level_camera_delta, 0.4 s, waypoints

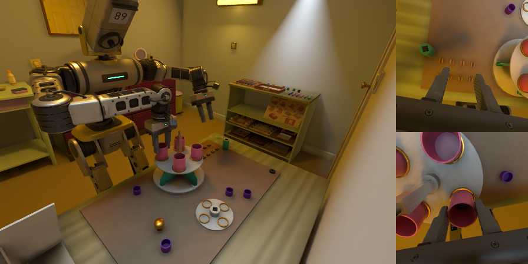R -115 396 626, 0 100 0, -66 0 -75, 43. L 64 354 835, 29 91 -31, -72 0 -69, 42. Base. Camera 547, 3 46 89, 100 -6 0

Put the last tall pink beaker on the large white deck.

R500504500500500500496 L500500500 B500500500
